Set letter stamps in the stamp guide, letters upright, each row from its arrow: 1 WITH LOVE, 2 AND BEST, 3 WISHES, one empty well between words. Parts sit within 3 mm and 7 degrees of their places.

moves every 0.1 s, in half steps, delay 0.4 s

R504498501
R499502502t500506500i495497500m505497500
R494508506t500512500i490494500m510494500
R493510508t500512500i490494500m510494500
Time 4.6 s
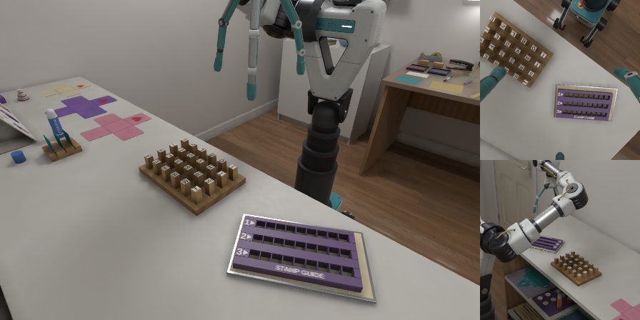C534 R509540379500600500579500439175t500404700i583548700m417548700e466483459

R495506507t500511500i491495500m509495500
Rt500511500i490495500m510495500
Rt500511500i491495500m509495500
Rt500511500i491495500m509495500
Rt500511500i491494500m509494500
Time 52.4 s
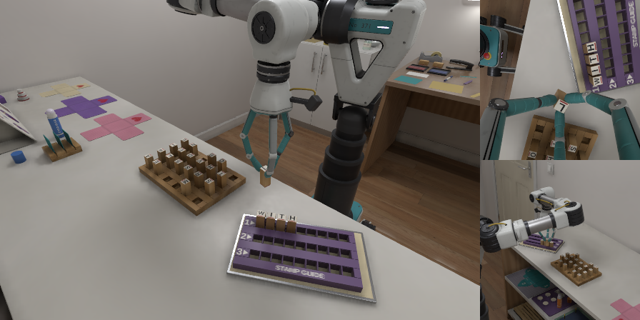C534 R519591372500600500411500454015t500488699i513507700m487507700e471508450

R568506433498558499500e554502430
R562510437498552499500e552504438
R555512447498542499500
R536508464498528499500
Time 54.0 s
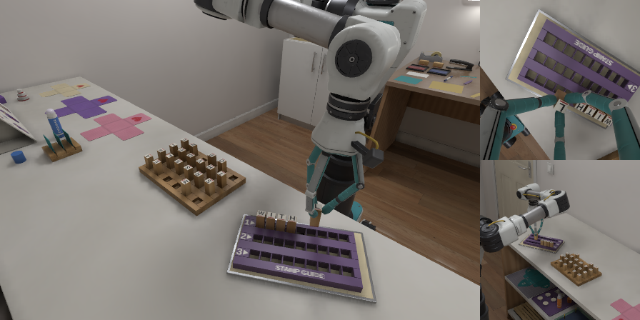C534 R540598350495600500403495522015t500488699i513507700m487507700e492508423

R504520501
hold
R502502501
hold
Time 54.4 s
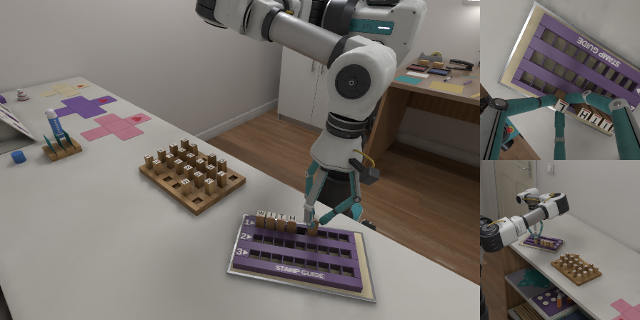C534 R540605350494600500403494522015t500488699i513507700m487507700e492512422

hold
Rt500501500i496499499m504499499
Rt500500499i500500501m500500501
Rt500499500i501501500m499501500
Rt500498500i501501499m499501499
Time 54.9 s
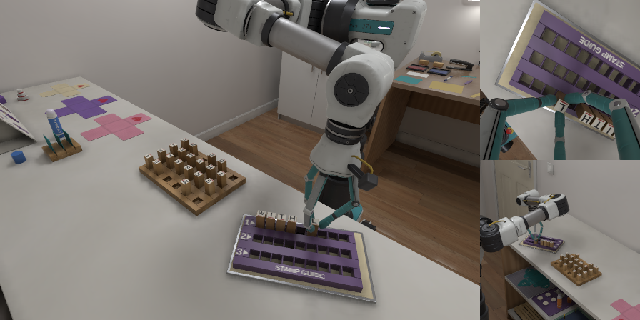C534 R540607350494600500403494522015t500488699i513507700m487507700e492513422

Rt500497500i502501499m498501499
Rt500497500i502501500m498501500
Rt500496500i503502500m497502500
Rt500496501i502501500m499501500
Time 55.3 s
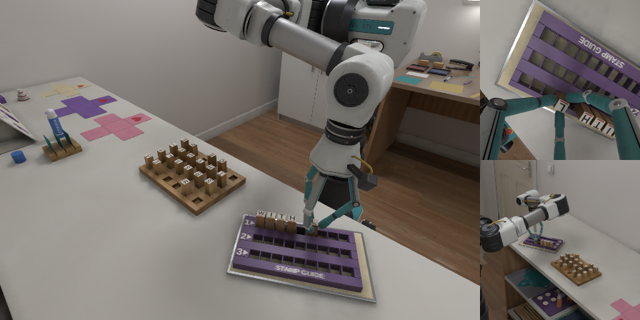C534 R540607350494600500403494522019t500487699i515508700m485508700e492513422

Ri501501500
hold
R502486501t500499500
R501464503500498500500e501482503
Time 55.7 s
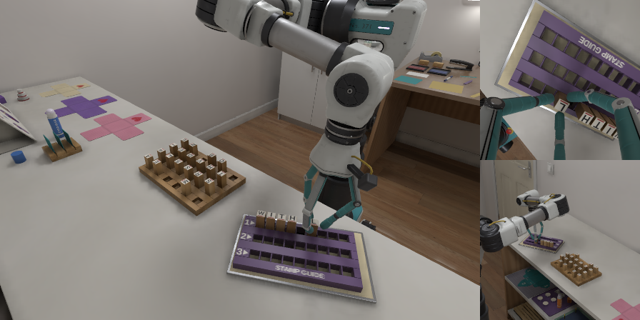C534 R540607350494600500403494522026t500481699i518510700m482510700e492513422

R495448509500488500500e493472513
R484446522503472499500e480470527
R470458536503458499500
R461474545504448499500
R456486552504442499500
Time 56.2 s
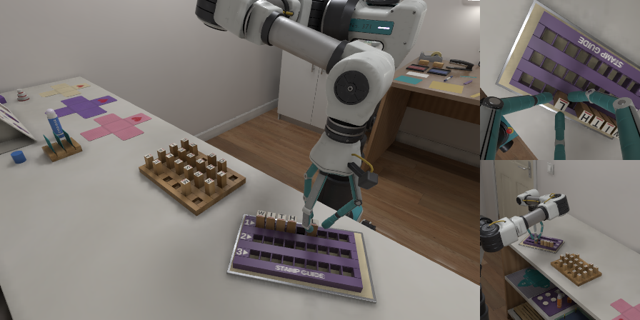C534 R540604350494600500402494521027t500480700i518510700m483510700e492510423

R454494554504436499500
R453496555504432499500
R453498555505428498500
R453498555505426498500e455506561
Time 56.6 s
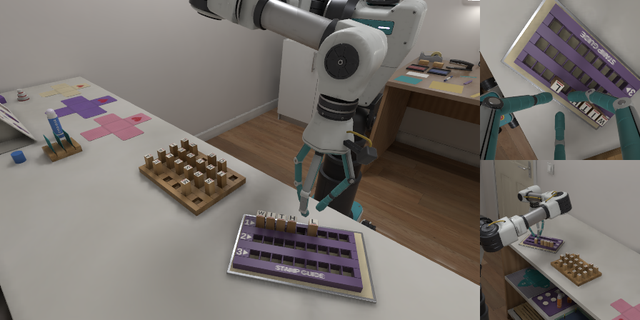C534 R535598356494600500400494497027t500480700i518510700m483510700e485507430

R454498554503422497500e457508563
R454498554503420499500e458508566
R453498555503418499500e459510568
R453498555504418499500e465510564
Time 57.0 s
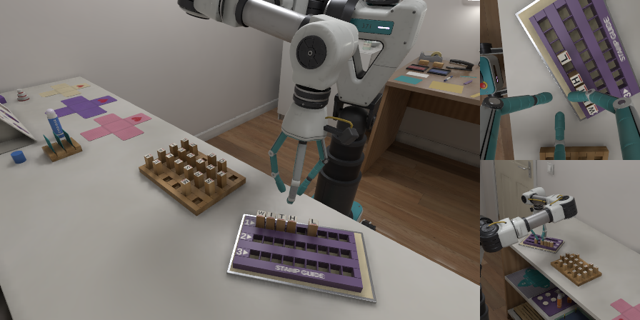C534 R526597365495600500409496459027t500480700i518510700m483510700e477509440

R453498555504418499500e466510566
R454498554503418499500e466512571
R453498555503416499500e468514573
R453498555503418499500e472510573
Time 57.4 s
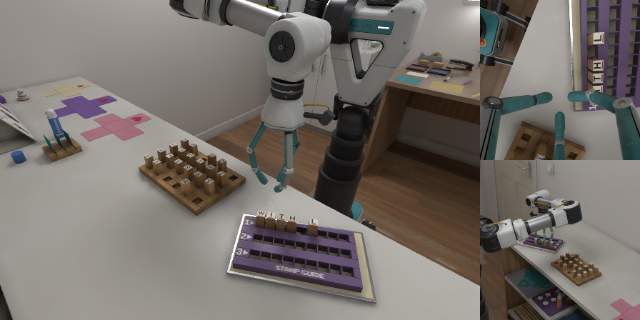C534 R518597374497600500437497422027t500480700i518510700m483510700e470510451

R453498555503418499500
R454498554503422499500
R454498554503424499500
R454498554503426499500
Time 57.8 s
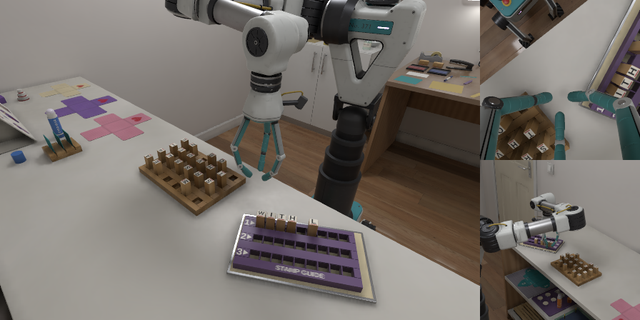C534 R510597383498600499480499402027t500480700i518510700m483510700e465511463

R453498555503428499500
R453500555502434501500e489508574
R454504554500438500500
R459512551500446500500
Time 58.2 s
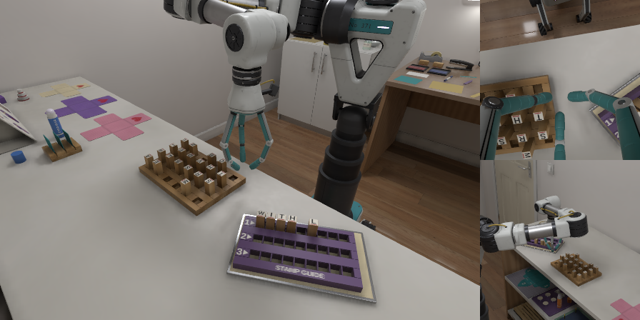C534 R502597392499600499525500403027t500480700i518510700m483510700e461513475

R466524543500454500500
R474526531502466501500
R486518516
hold
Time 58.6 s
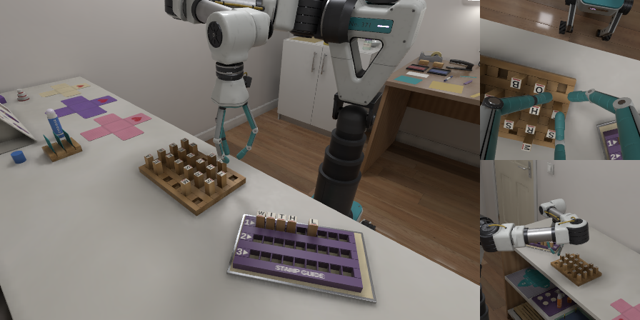C534 R493598401500600499559500419027t500480700i518510700m483510700e459515488

R502500501500498500500
hold
hold
R504508501
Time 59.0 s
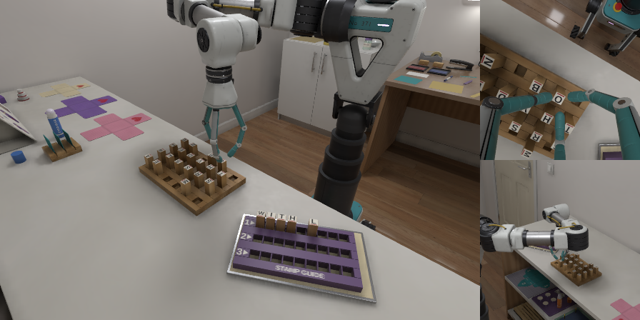C534 R489602406500600500573500432027t500480700i518510700m483510700e459518492

R504518501
R504526501
R502524501
R502516501
hold
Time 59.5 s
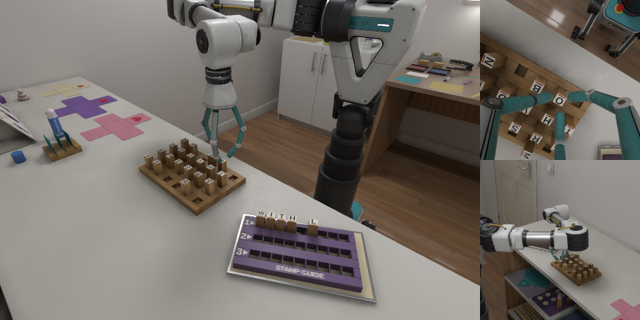C534 R489603406500600500573500432027t500480700i518510700m483510700e459518492

R503500499
hold
hold
hold
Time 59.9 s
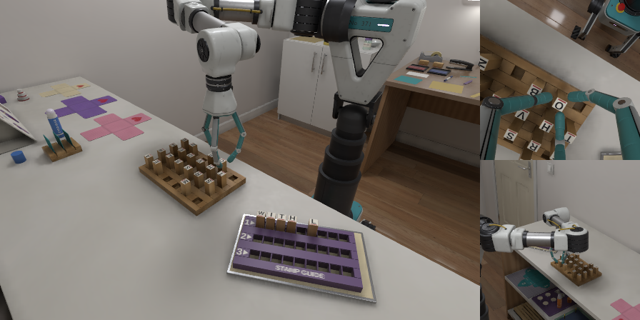C534 R489606406500600500573500432027t500480700i518510700m483510700e459520492

Rt500503500i497499500m503499500
Rt500505500i495498500m505497500
Rt500505500i495498500
Rt500505500i495497500m505497500
Rt500501499i498499499m502499499
Rt500504498i494496497m507496497
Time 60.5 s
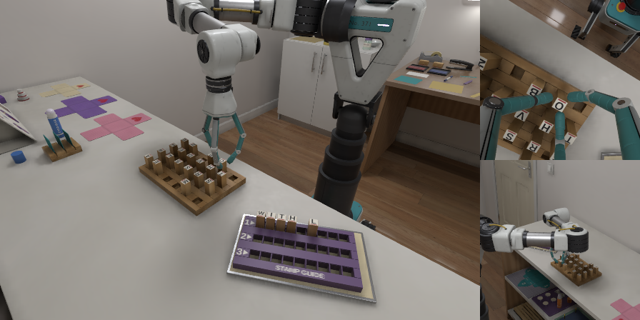C534 R489607406500600500573500432024t500482700i516509700m484509700e459520492

R504494501
R504472501500502500500i494497498m506497498
R504448499500506500500
R505428498500520500500
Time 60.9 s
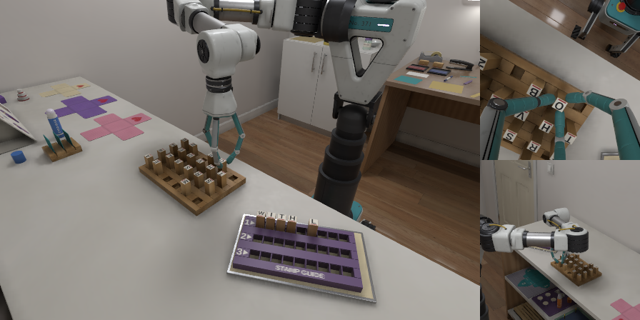C534 R489607406500600500573500432018t500485699i514508700m486507700e459520492

R511424493500534500500i494498498
R524434479500546500500e505464480
R538450465500554500500
R549468452502560501500
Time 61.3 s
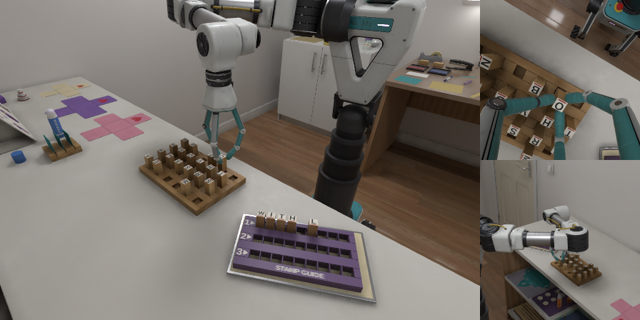C534 R489602406500600500572500430017t500486699i514507699m487507699e459519492

R555484445502566501500
R559492442500570500500
R560496443500572500500e515484427
R560498443498576499500
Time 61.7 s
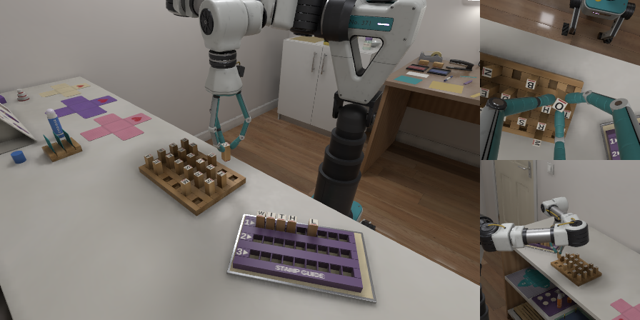C534 R494591401500600500547500412017t500486699i514508699m487507699e460512486

R559498442498578499500
R559498442498580499500
R558498444498582499500
R560498445498582499500e526488433
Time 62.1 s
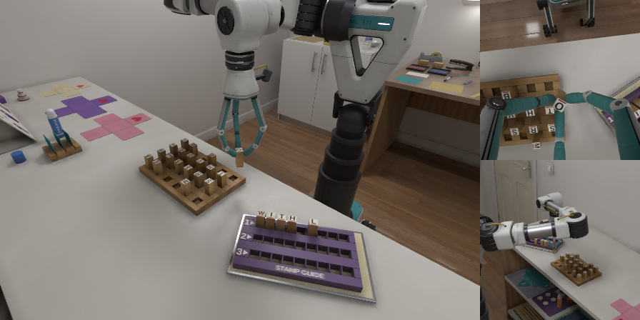C534 R503590392500600500508500400017t500486699i514508699m487507699e463509473

R560498445498582499500e530484432
R559498442500582500500
R559496442500582500500
R560498443498582499500
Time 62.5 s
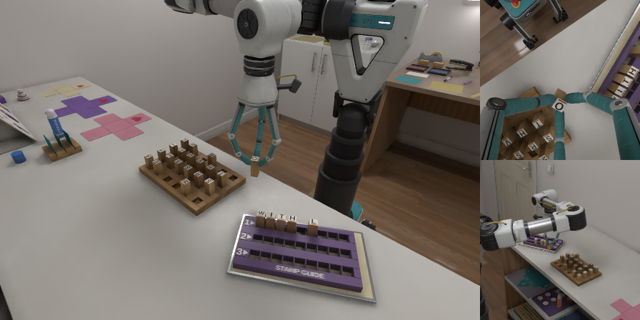C534 R513591382500600500462500408017t500486699i514508699m487507699e467507460

R559498442498580499500
R559498442498578499500t500503500i493498498m507498498e541490438
R560498445500574500500e546490436
R560498445500570500500e547488440
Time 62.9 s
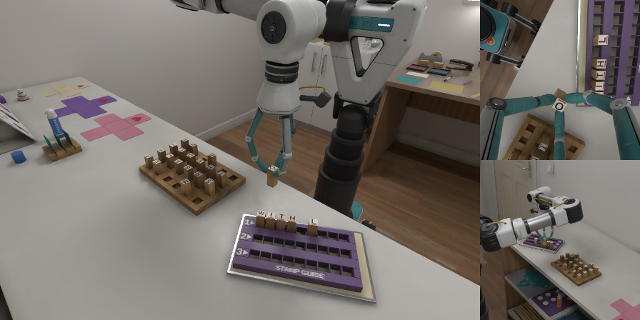C534 R522591372500600500424500435017t500486699i514508699m487507699e473505448

R558500444498568499500
R559500442498564499500
R558506444498560499500
R555510447500552500500
